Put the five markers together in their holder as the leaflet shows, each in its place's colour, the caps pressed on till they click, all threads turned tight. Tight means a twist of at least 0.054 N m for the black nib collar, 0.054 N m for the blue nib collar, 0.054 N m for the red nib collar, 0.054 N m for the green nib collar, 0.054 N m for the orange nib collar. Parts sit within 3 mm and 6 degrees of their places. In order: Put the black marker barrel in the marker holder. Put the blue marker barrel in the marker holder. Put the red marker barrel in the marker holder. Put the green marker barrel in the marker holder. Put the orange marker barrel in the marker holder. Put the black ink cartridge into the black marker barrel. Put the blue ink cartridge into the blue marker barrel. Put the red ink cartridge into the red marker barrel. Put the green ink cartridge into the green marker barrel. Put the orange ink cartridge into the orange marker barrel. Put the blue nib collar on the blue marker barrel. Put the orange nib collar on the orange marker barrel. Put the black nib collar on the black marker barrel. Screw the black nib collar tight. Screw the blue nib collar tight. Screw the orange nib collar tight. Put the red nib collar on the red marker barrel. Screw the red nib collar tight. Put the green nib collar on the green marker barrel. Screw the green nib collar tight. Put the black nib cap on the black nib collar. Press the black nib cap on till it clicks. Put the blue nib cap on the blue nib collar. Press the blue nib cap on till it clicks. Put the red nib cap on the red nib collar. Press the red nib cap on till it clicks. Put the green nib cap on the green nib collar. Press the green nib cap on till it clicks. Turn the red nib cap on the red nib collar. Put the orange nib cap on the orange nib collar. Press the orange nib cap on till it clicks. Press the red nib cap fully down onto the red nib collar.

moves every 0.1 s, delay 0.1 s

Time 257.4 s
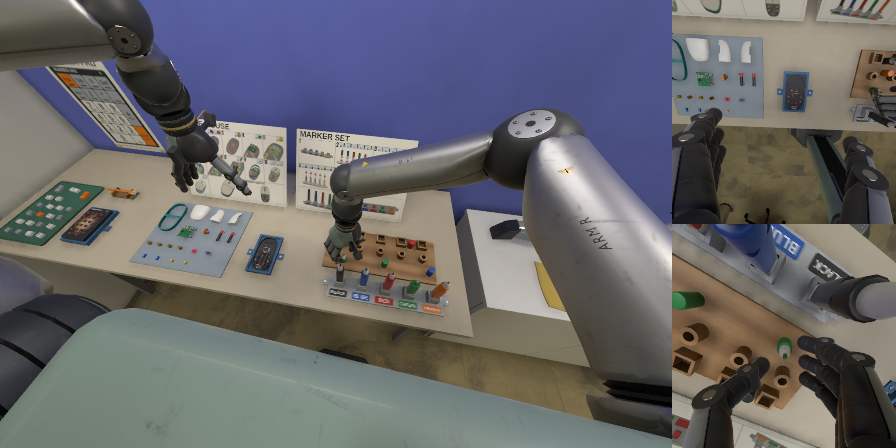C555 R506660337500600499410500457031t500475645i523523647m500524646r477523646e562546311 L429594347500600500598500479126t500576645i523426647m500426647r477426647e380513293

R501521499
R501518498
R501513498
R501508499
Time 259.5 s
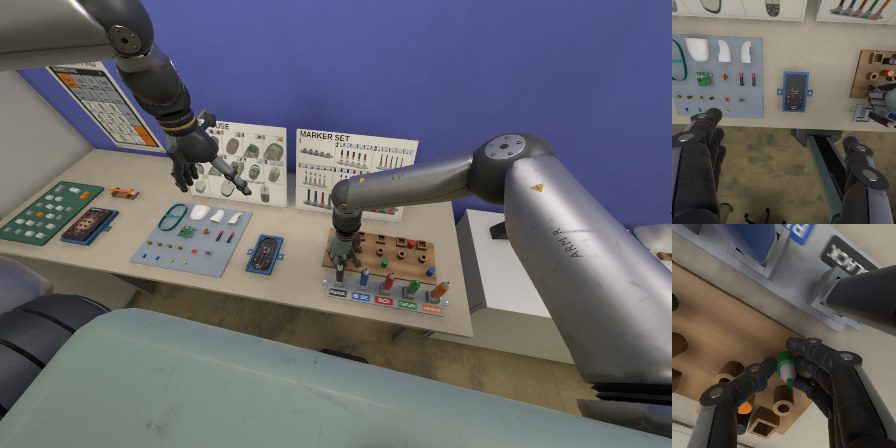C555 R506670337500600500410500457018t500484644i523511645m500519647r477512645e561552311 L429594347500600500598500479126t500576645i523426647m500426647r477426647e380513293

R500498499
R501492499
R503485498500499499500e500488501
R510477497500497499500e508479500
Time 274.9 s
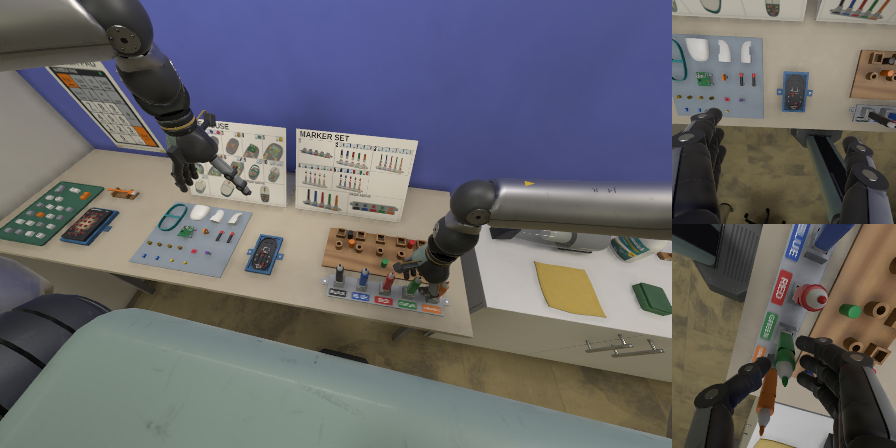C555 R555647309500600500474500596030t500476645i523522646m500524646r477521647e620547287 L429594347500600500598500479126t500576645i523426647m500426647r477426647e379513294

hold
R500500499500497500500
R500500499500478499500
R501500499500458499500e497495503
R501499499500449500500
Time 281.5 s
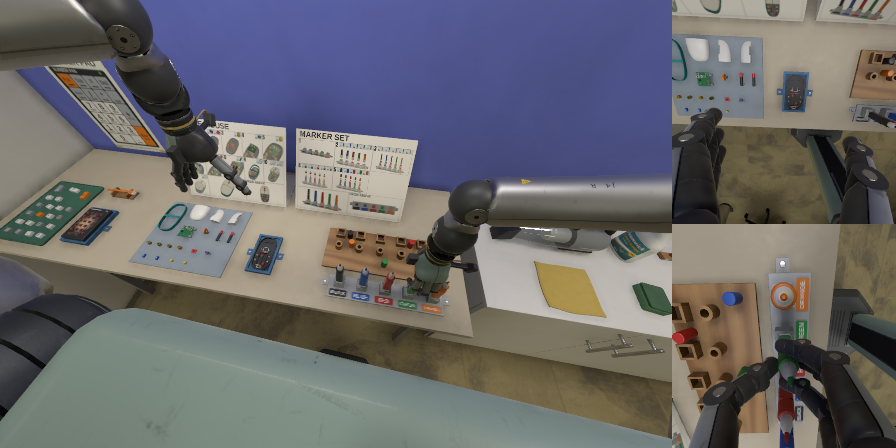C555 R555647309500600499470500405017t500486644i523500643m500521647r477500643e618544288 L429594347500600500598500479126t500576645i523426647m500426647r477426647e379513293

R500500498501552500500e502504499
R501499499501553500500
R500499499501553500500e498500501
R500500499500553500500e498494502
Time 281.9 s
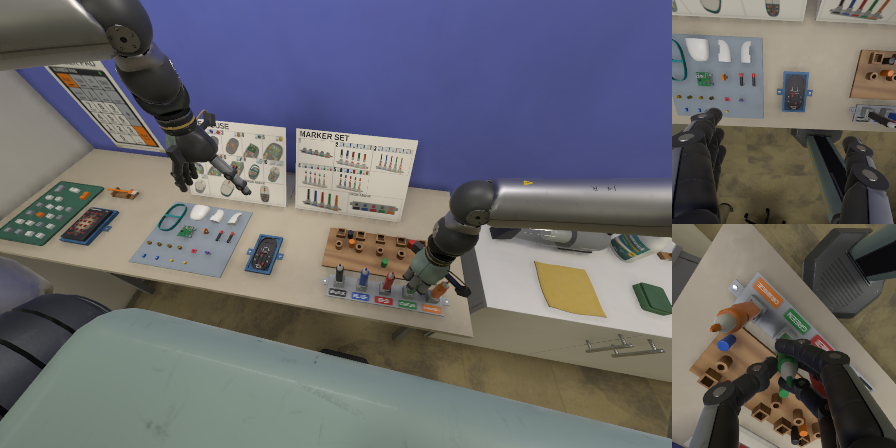C555 R555647309500600500411500454017t500486644i523500643m500521647r477499643e619545288 L429594347500600500598500479126t500576645i523426647m500426647r477426647e379513293

R501500499500553500500
R501500499501553500500
R501500498501554500500e501506499
R501499498500554500500e499496501
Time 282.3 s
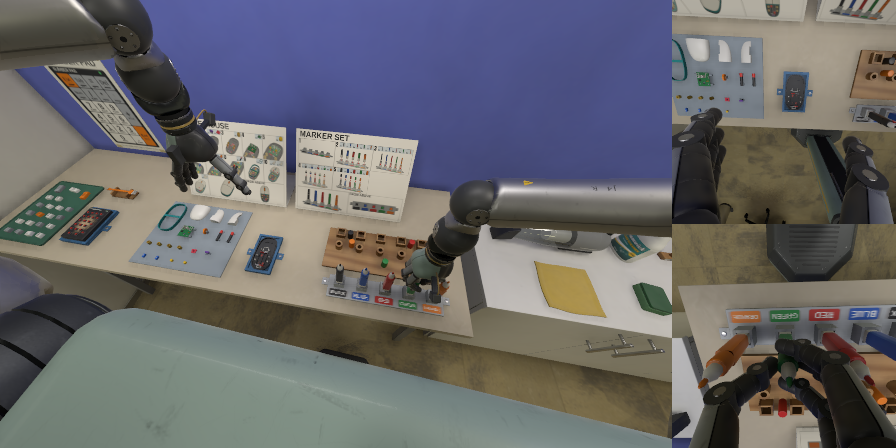C555 R555647309500600500402500521017t500486644i523500643m500521647r477499643e619546287 L429594347500600500598500479126t500576645i523426647m500426647r477426647e379513293

R500499498500551500500e496492503
R500500499500538500500
R500500499500526500500
R501499499500520500500
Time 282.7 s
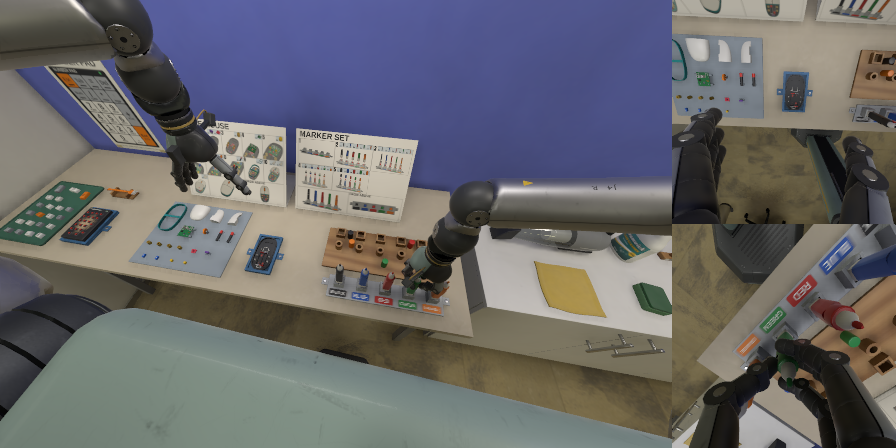C555 R555647309500600500443500582017t500486644i523500643m500520647r477499643e619545288 L429594347500600500598500479126t500576645i523426647m500426647r477426647e379513293

R501499499500518500500
R501500499500518500500
R500500499500517500500e499499501
R500499499500511499500
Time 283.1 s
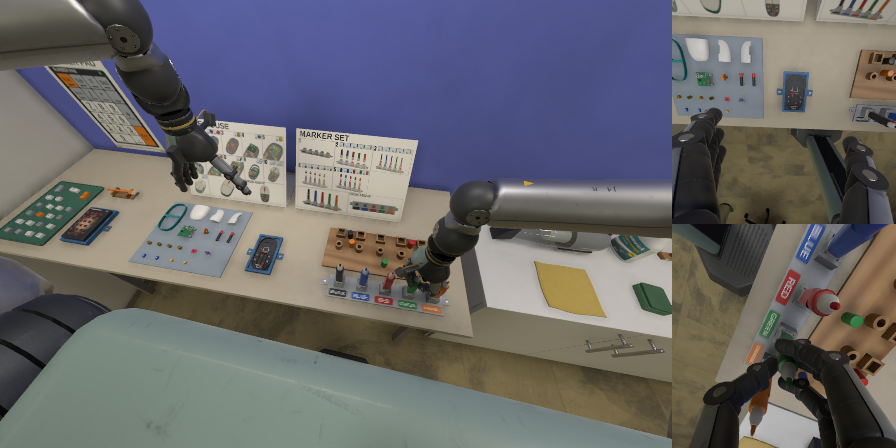C555 R555647309500600500464500593017t500486644i523500643m500520647r477499643e619546287 L429594347500600500598500479126t500576645i523426647m500426647r477426647e379513294

hold
R501499500500501500500
R501499499500500500500
hold
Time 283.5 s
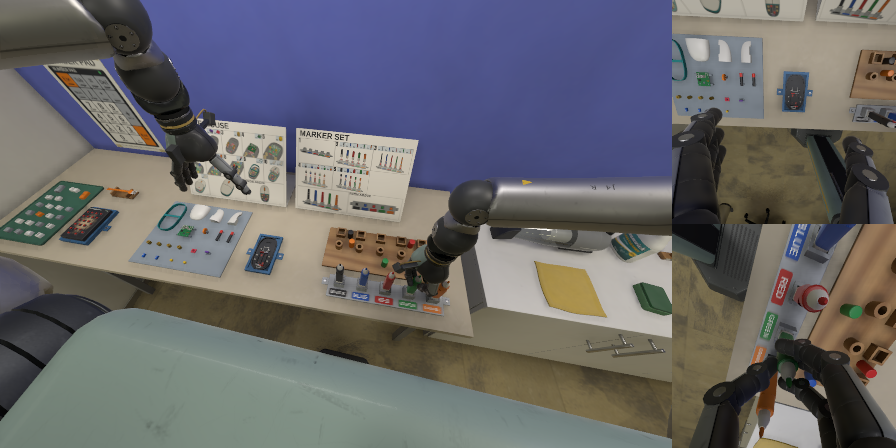C555 R555647309500600500474500596017t500486644i523500643m500520647r477499643e619545288 L429594347500600500598500479126t500576645i523426647m500426647r477426647e379513293

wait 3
Rt500510496i500499500m500485495
Rt500504499m500494498
Rt500499500i500501500m500501500
R500500499r500501500
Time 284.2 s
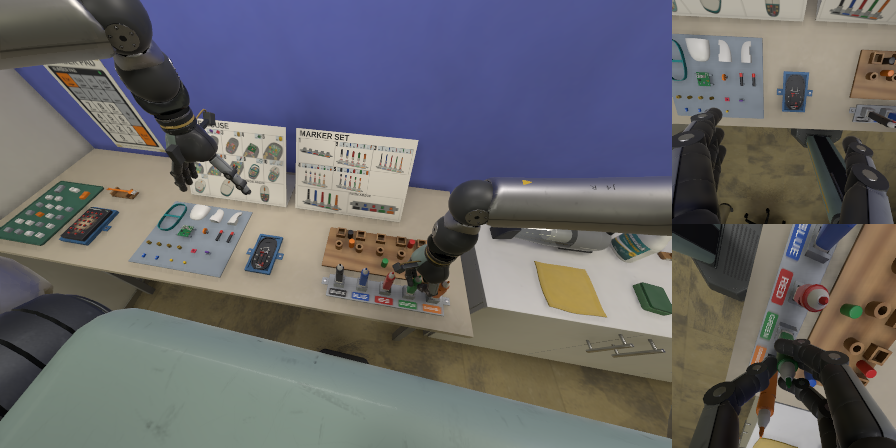C555 R555647309500600500473500596019t500485645i523500643m500521647r477499643e619545288 L429594347500600500598500479126t500576645i523426647m500426647r477426647e379513293

R500500499i500502500m500501500r500502500
Rt500499499i500502500
Rt500498499i500503500m500502499r500503500
Rt500493500i500509502m500506500r500509502
Rt500491501i500517503m500507500r500516503
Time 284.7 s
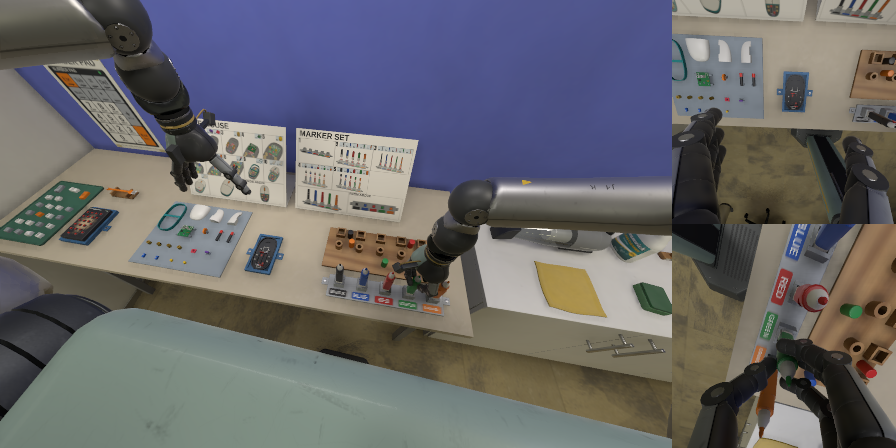C555 R555647309500600500473501596022t500483644i523502643m500523647r477501643e618545288 L429594347500600500598500479126t500576645i523426647m500426647r477426647e379513293

Rt500494501i500516503m500504500r500517503
Ri500512502m500501500r500513502
Rm500498500
Rr500504500
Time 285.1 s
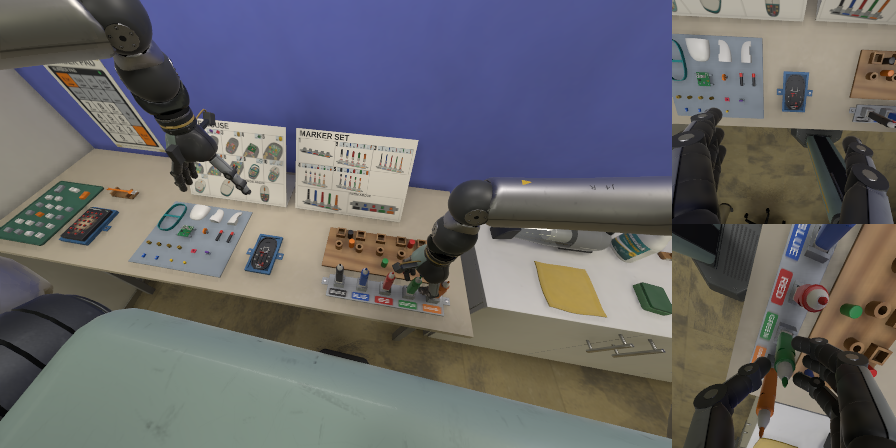C555 R555647309500600500473501596034t500476645i523518646m500528647r477518646e618545288 L429594347500600500598500479126t500576645i523426647m500426647r477426647e379513293

R500494499i500502500m500497500
R500486499501500500500m500497500
R500477499m500497500e501478497
R501470498m500497500e501470495
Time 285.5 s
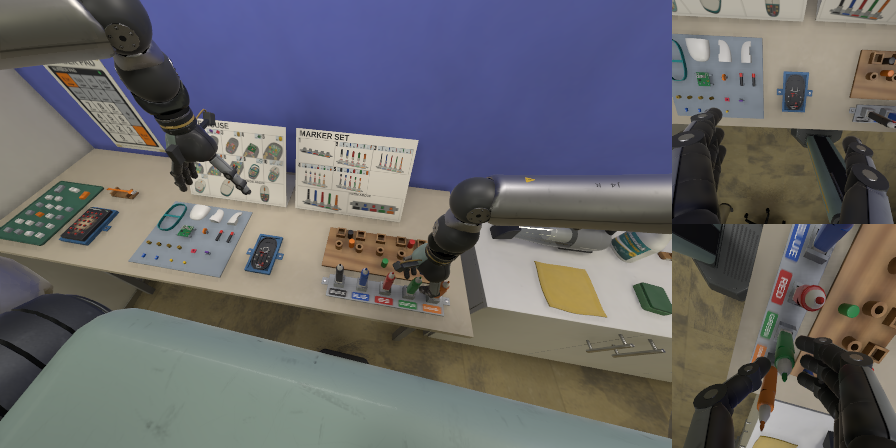C555 R555644309500600500473500596031t500476645i523522646m500525647r477522646e619543288 L429594347500600500598500479126t500576645i523426647m500426647r477426647e379513293

R500471498e500473495
R500477499
R500487499
hold
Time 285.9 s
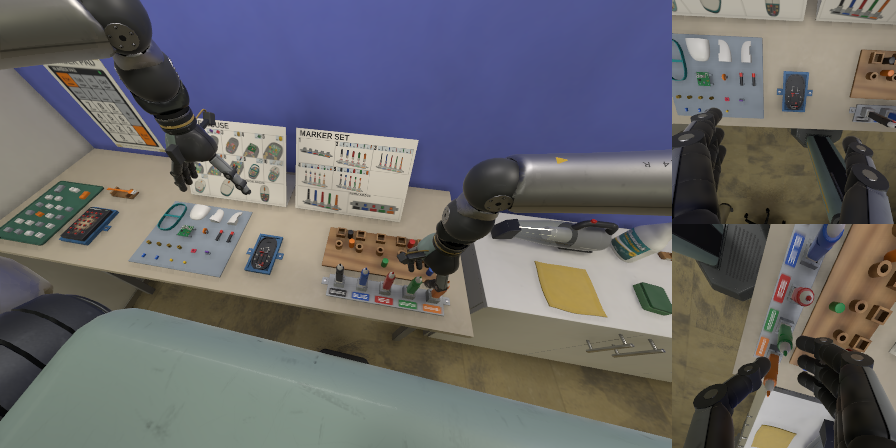C555 R555632309501600501473500596029t500476645i523522646m500522647r477522646e619532286 L429594347500600500598500479126t500576645i523426647m500426647r477426647e379513294

hold
R501500499500500501500
hold
hold
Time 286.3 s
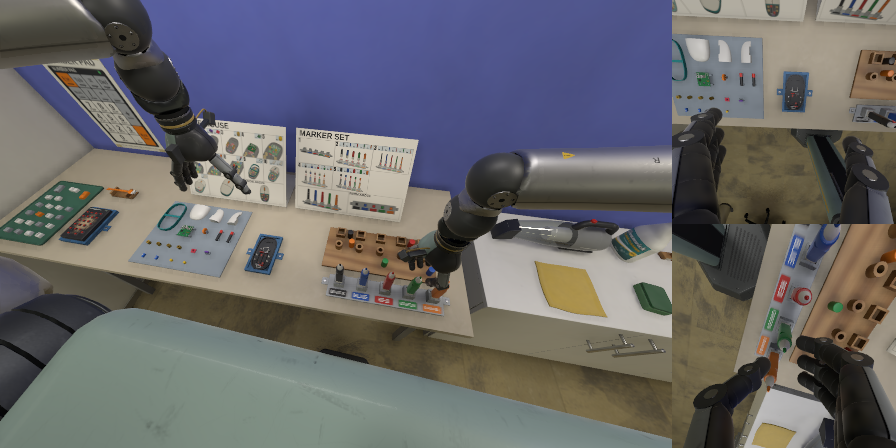C555 R555632309500600500473500596029t500476645i523522646m500522647r477522646e619532285 L429594347500600500598500479126t500576645i523426647m500426647r477426647e379513293

hold
Rt500495502i500509502m500505502r500509503
Rt500480505i500527505m500520504r500527505
Rt500462504i500553498m500535503r500553498
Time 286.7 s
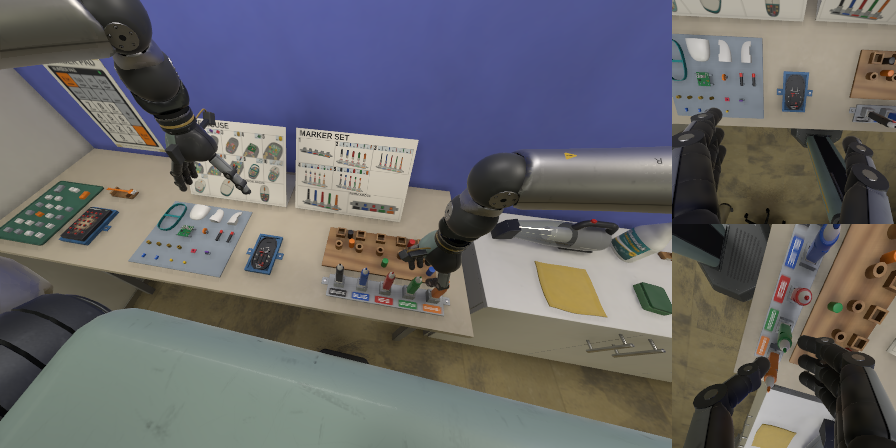C555 R555632309500600500473500596034t500474646i523527648m500525648r477527648e619532285 L429594347500600500598500479126t500576645i523426647m500426647r477426647e379513293

Rt500456499i500562486m500539499r500568481
Ri500546484m500533496
Ri500525487r500528484
Rt500488496i500513491r500512492
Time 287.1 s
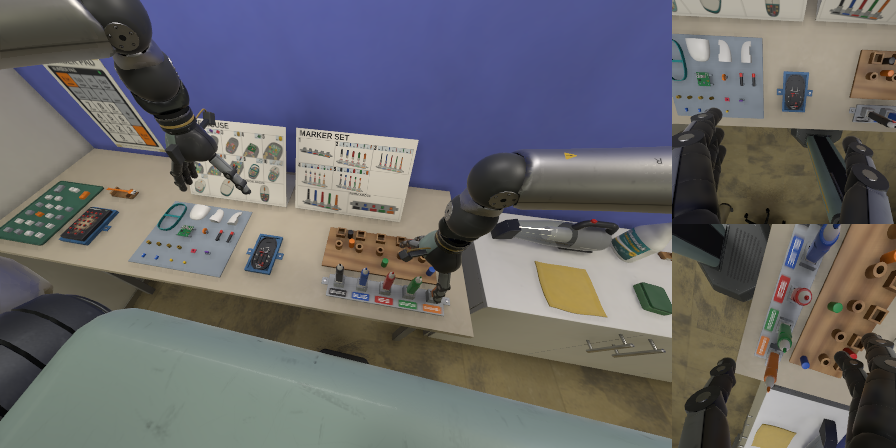C555 R555632309500600500473500596119t500432648i523590638m500568648r477595635e619532285 L429594347500600500598500479126t500576645i523426647m500426647r477426647e379513293

Ri500510493
Rt500498498m500500499r500503498
R500495500500499500500t500504499m500496499
R499491501500498499500t500508500m500493500e495489502
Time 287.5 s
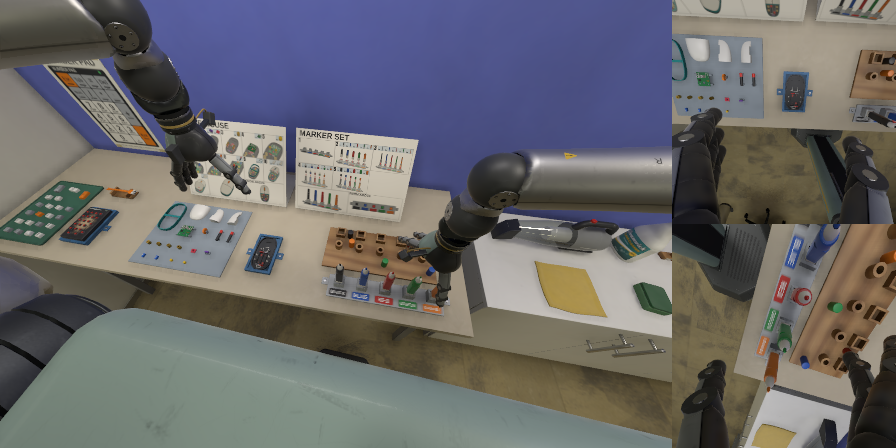C555 R555631309500600500473500596126t500426646i523601630m500572647r477603629e619532285 L429594347500600500598500479126t500576645i523426647m500426647r477426647e379513293

R497490503500495499500t500509500i500501499m500491500e492482503
R494492505500491500500t500510500m500490500e490485504
R492496509500488500500t500509499m500490499e489492507
R490499512500485500500t500507499m500490499e486497511
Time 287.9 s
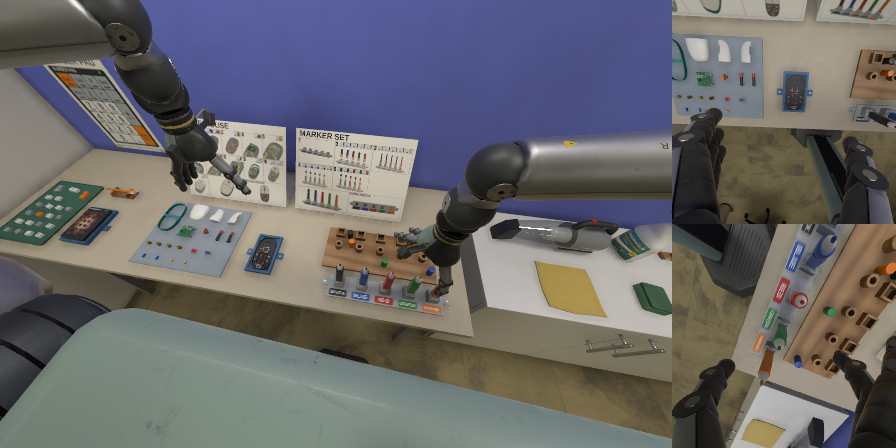C555 R553628311500600500464500593106t500437646i523602629m500561647r477602630e616526286 L429594347500600500598500479126t500576645i523426647m500426647r477426647e379513294

R488502514500481500500t500506499m500490500
R487506516500479500500t500506499m500489500
R486508517500478500500t500507500m500489500
R486508516500478500500t500508500m500488500
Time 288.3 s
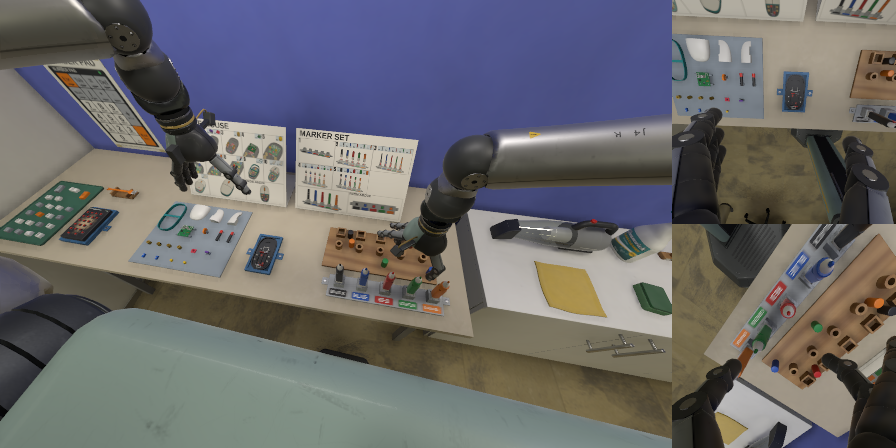C555 R548630318501600500439500579086t500444645i523603629m500548646r477602630e610526291 L429594347500600500598500479126t500576645i523426647m500426647r477426647e379513293

R486508516500478501500t500509500m500488500
R486508516500478501500t500509500m500488500
R486509516500478500500t500509500m500488500
R486509517500478500500t500509500m500489500
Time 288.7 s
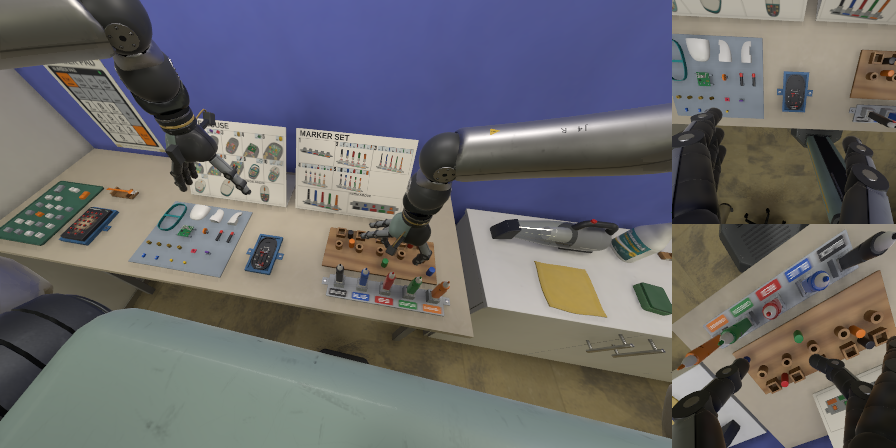C555 R541634325500600499416500555063t500453645i523603629m500534646r477602630e602528297 L429594347500600500598500479126t500576645i523426647m500426647r477426647e379513293

R486508517501477500500t500509500m500494500
R487507516501478500500t500509500m500495500
R486508517500478500500t500510500m500496500
R486508517500478500500t500511500
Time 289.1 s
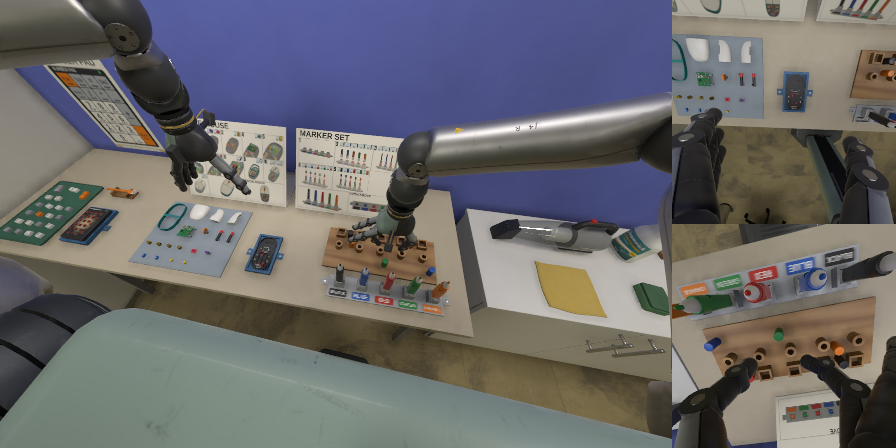C555 R535638333501600500403501524045t500463645i523603629m500525646r477602630e594530302 L429594347500600500598500479126t500576645i523426647m500426647r477426647e379513293

R486508517500477500500m500499500
R486508516501478501500t500504499i500499501m500493498r500499500
R486508516500478501500t500501500i500500501m500500501r500501499
R487508516500478500500t500503500m500501501
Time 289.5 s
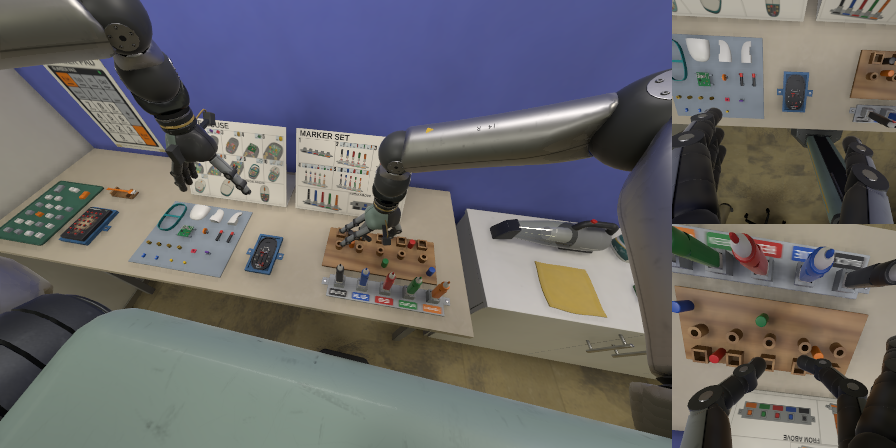C555 R528642340500600500400500490031t500471645i523602629m500520646r477600631e584532306 L429594347500600500598500479126t500576645i523426647m500426647r477426647e380513293

R486508516501478500500t500503500m500498500r500503498e473502507
R486508517501478500500t500510498i500497502m500487496r500499500e473502506
R486507517500478500500t500502500i500501499m500501500r500501499e473504505
R486508516500478500500t500501500i500503497r500502498e473508505
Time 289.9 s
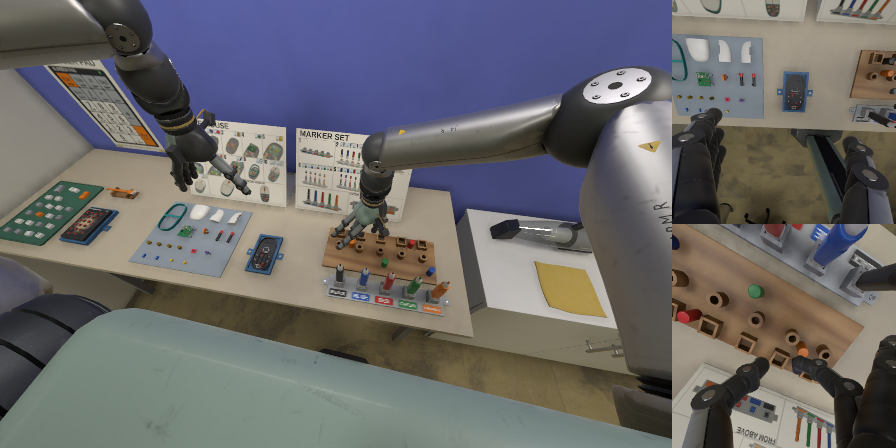C555 R521646349501600499411500454020t500477644i523599633m500515645r477600631e571533309 L429594347500600500598500479126t500576645i523426647m500426647r477426647e380513293

R486509517500478500500t500499501i500504496
R486509517501479501500i500504496e477514504
R488509514501481501500i500503498e482518503
R491510512500483500500e484521503
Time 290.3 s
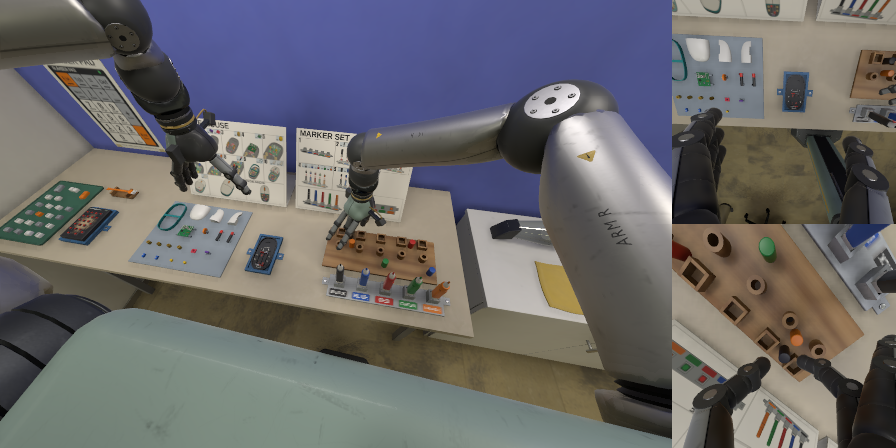C555 R515650356500600500427500431028t500476645i523600632m500522647r477602629e563536310 L429594347500600500598500479126t500576645i523426647m500426647r477426647e380512293

R493509509500487500500e484519502
R494509506500490500500e487515502
R496508503501493500500e491512501
R497506502501496500500e492511500
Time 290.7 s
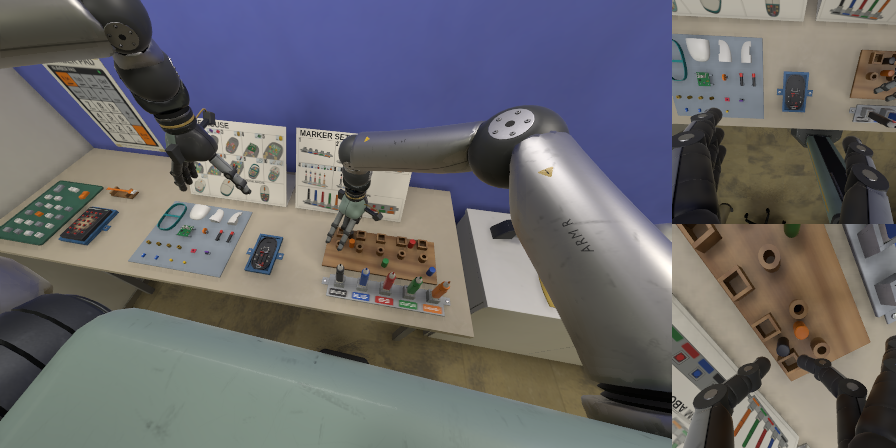C555 R512654360500600499441500419029t500476645i523602629m500522647r477603629e557544311 L429594347500600500598500479126t500576645i523426647m500426647r477426647e380513293

R500504500500498500500e495510500
hold
hold
hold
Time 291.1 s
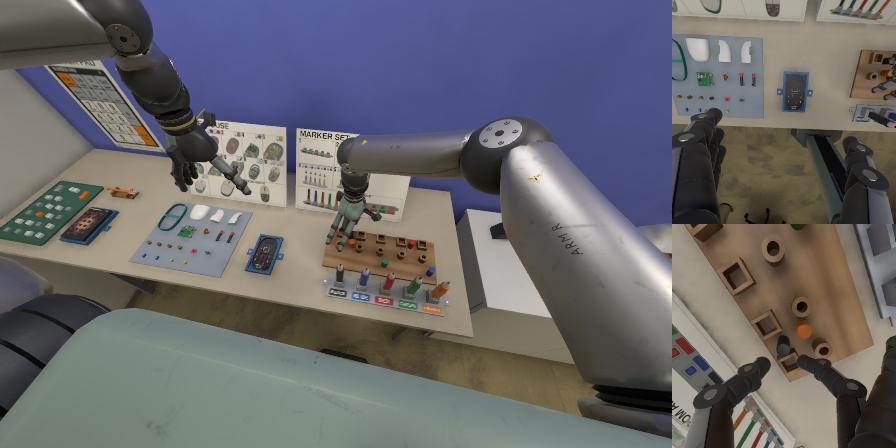C555 R512656360500600499444500417029t500476645i523602629m500522647r477603629e556547311 L429594347500600500598500479126t500576645i523426647m500426647r477426647e380513293

R500505498
R501511498501500500500
R501517498e498521500
R502519499
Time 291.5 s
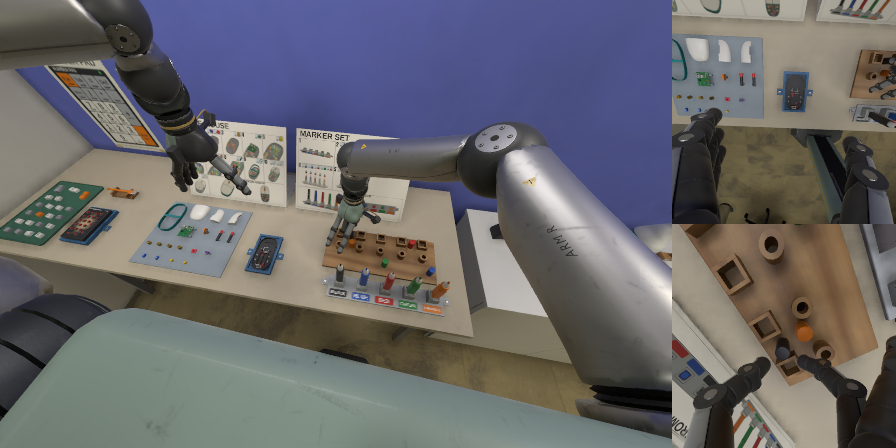C555 R511659360501600500444501417029t500476645i523602629m500522647r477603629e556549311 L429594347500600500598500479126t500576645i523426647m500426647r477426647e380513293

R502516498
R501510499
R500505498
hold
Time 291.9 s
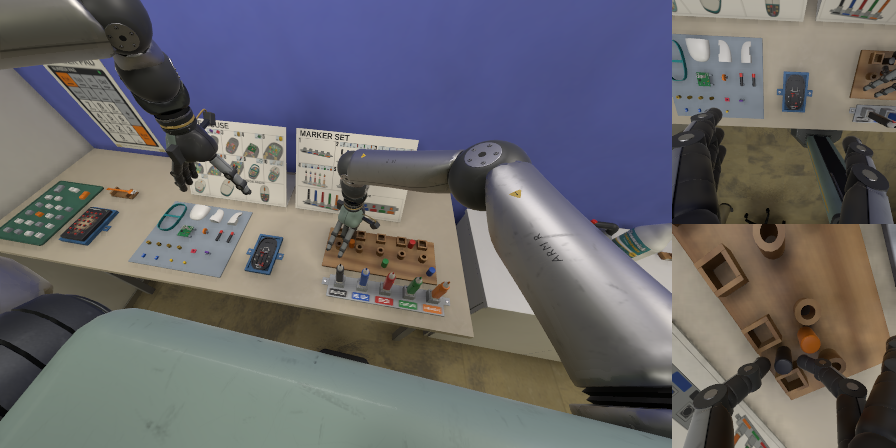C555 R511666360500600500444500417029t500476645i523602629m500522647r477603629e555555311 L429594347500600500598500479126t500576645i523426647m500426647r477426647e380513293

hold
Rt500502500m500498500
Rt500505500m500495500
Rt500505500
Rt500505500m500495500
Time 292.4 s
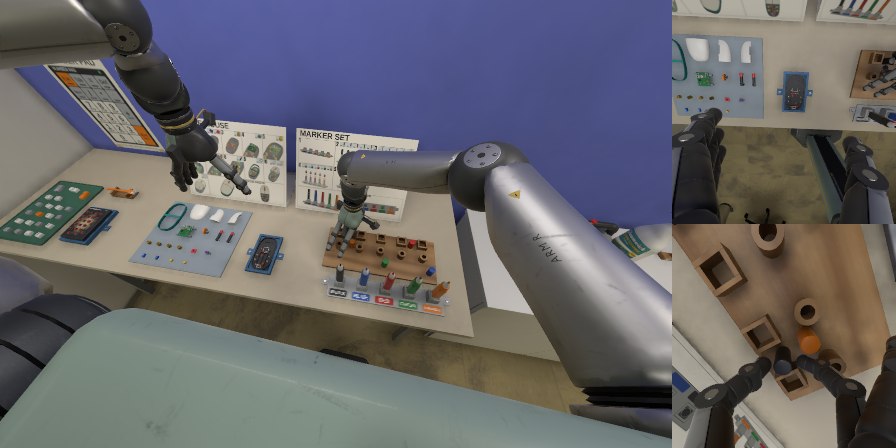C555 R511666360500600500444500417025t500477645i523602629m500520647r477603629e555555311 L429594347500600500598500479126t500576645i523426647m500426647r477426647e380513293

Rt500505500m500495500
Rt500505500m500495500
Rt500502499m500496498
Rt500506498i500497503m500490496r500496503
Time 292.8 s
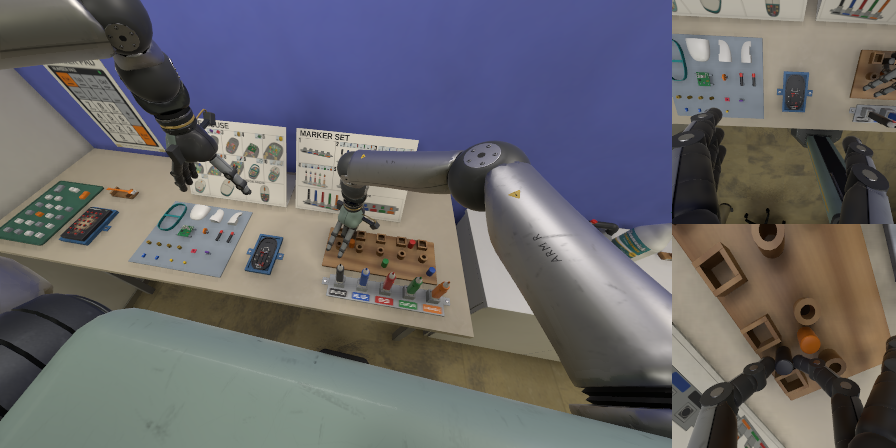C555 R511666360500600500444501417017t500482645i523602629m500517647r477603629e555555311 L429594347500600500598500479126t500576645i523426647m500426647r477426647e380513293

Rt500509496i500494505m500485493r500494505
Rt500510496i500494505m500484494r500494505
Rt500511496i500494505m500484494r500494505
Ri500494505r500494505
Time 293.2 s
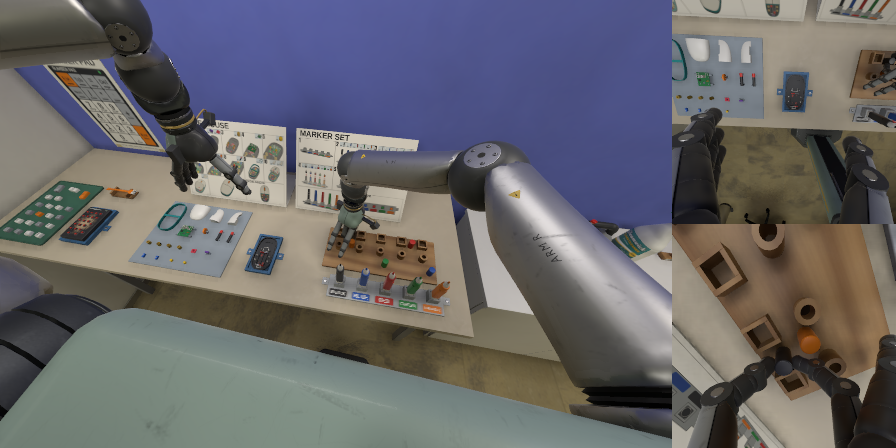C555 R511666360500600500444500417015t500483645i523598633m500515646r477598633e555555311 L429594347500600500598500479126t500576645i523426647m500426647r477426647e380513293

Ri500493505r500493505
Ri500494504r500493504
Rr500493504
R501498499i500495503r500493504
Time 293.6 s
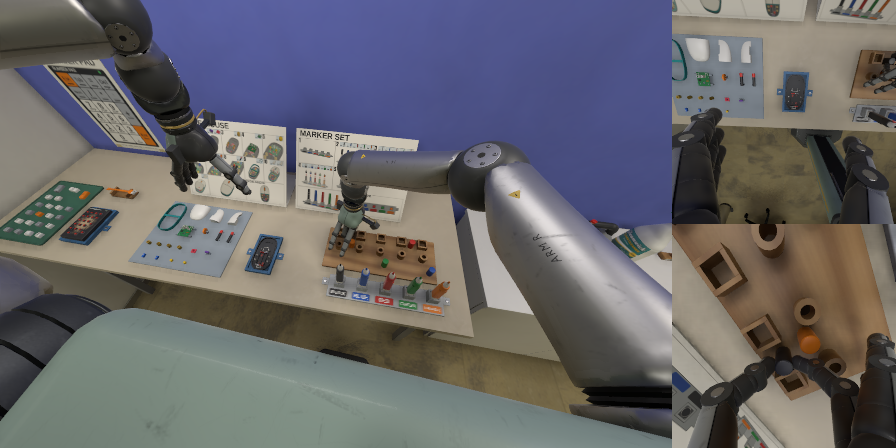C555 R511666360500600500444500417015t500483645i523590639m500515646r477588640e555555311 L429594347500600500598500479126t500576645i523426647m500426647r477426647e380513293

R501492498i500495503r500493504
R501484497500501501500i500495503r500493504
R500475493500504501500
R498469486500509500500
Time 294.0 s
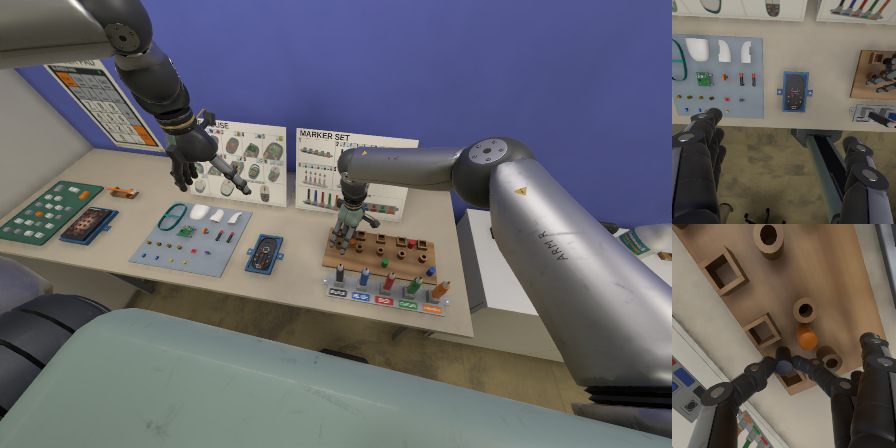C555 R511663360500600500443500418015t500483645i523585642m500515646r477582643e556553311 L429594347500600500598500479126t500576645i523426647m500426647r477426647e380513293

R495467475500517500500
R493468465499525500500
R492469461499529500500e517486498
R491469460500530500500e514480497
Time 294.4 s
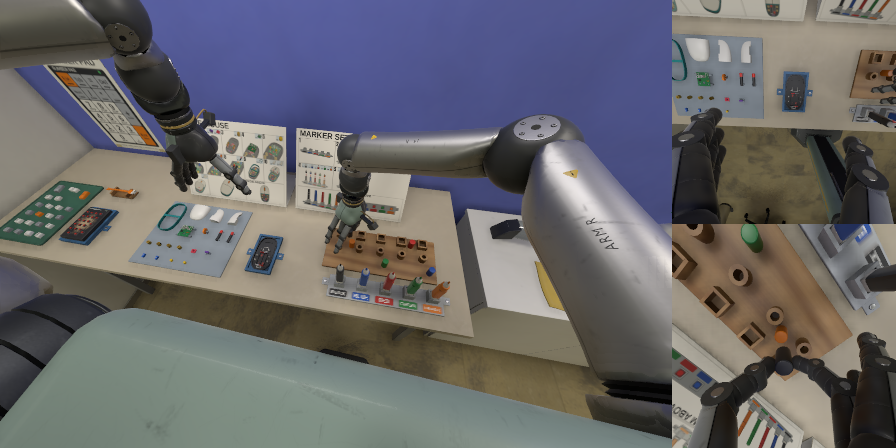C555 R509649351500600500425500434014t500483645i523584643m500515646r477579645e565546311 L429594347500600500598500479126t500576645i523426647m500426647r477426647e380513293

R491470458500530500500e509474496
R491470458499530500500e503473496
R491470458499530500500e501472495
R491472459500530500500e499471494
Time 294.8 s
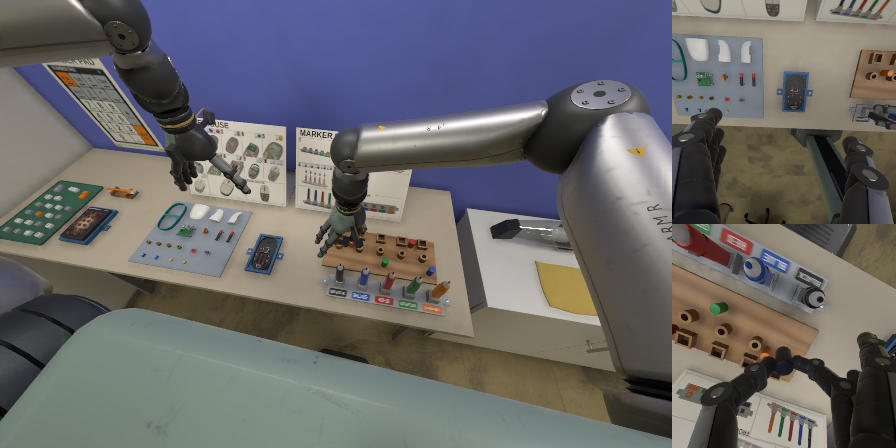C555 R505636333500600501404500472014t500483645i523584643m500515646r477579645e570535309 L429594347500600500598500479126t500576645i523426647m500426647r477426647e380512293

R493480465500526500500e498482496
R495488472499521500500e499495499
R497499482499513500500e499503501
R499506492499505500500e498506502
